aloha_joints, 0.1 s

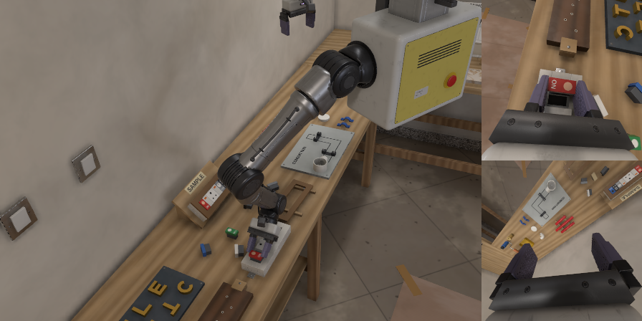R joints 105 8 -85 94 106 -96 88, 444 68 630, 0 0 -100, 0 100 0, 94. L joints 3 58 -74 95 28 -92 2, 95 493 65, -41 67 -62, 85 52 0, 44. Torso joints 601. Base. Camera -789 943 1208, 72 -35 -60, -49 -86 -9
[0.060, 1.019, -1.298, 1.650, 0.491, -1.612, 0.034, 0.46, 1.840, 0.135, -1.483, 1.640, 1.847, -1.673, 1.532, 1.00, 0.601, 0.000, 0.000, 0.000]

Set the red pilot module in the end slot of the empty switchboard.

[0.059, 1.010, -1.299, 1.634, 0.489, -1.605, 0.031, 0.35, 1.840, 0.135, -1.483, 1.641, 1.847, -1.673, 1.532, 1.00, 0.601, 0.000, 0.000, 0.000]
